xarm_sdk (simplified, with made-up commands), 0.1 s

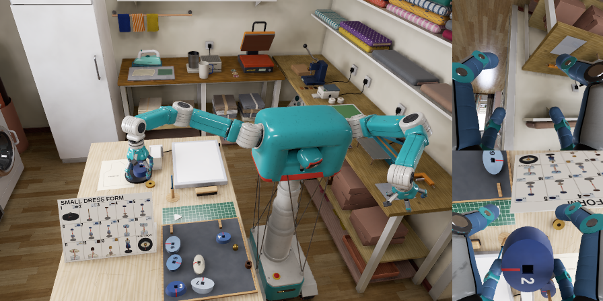R 168 -753 354, 9 0 -100, -76 -65 -7, 86, tips 0 -48 123, 48 0 123, 0 51 123, -51 0 123. L 474 260 375, -23 59 -77, -48 -76 -44, 84, tips 0 48 123, 49 0 123, 0 -49 123, -49 0 123. Base. Camera 1252 -625 1257, -79 16 -60, 18 98 4
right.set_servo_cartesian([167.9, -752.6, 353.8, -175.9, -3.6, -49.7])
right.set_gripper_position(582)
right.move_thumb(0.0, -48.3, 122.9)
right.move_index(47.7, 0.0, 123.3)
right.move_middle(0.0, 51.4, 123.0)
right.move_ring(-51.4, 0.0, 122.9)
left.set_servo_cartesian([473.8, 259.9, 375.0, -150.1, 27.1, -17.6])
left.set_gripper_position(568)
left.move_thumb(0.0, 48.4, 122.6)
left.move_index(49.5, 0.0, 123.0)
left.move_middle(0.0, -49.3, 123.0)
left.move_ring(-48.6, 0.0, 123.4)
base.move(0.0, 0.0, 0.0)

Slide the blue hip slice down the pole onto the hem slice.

right.set_servo_cartesian([167.8, -752.5, 354.0, -175.9, -3.6, -49.7])
right.set_gripper_position(482)
right.move_thumb(0.0, -48.5, 122.9)
right.move_index(48.1, 0.0, 123.3)
right.move_middle(0.0, 10.9, 113.4)
right.move_ring(-11.9, 0.0, 113.9)
left.set_servo_cartesian([473.9, 260.0, 374.9, -150.1, 27.1, -17.6])
left.set_gripper_position(570)
left.move_index(49.6, 0.0, 123.0)
left.move_middle(0.0, -49.6, 123.0)
left.move_ring(-48.7, 0.0, 123.2)
base.move(-8.6, 0.0, 0.0)
